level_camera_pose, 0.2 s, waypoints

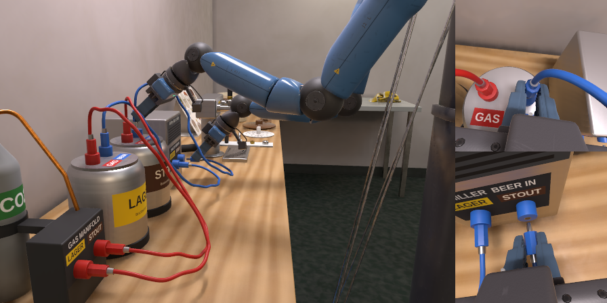R -100 325 1221, -65 75 7, 11 0 99, 17. L -234 156 1016, -74 66 15, 20 0 98, 17. Base. Camera 410, 0 25 97, 100 0 0
R475581555435575507511500599017 L442539504426566515520500598017 B500500500

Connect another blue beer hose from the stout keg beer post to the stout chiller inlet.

R474581555435575507511500599001 L441540504426566516520499598000
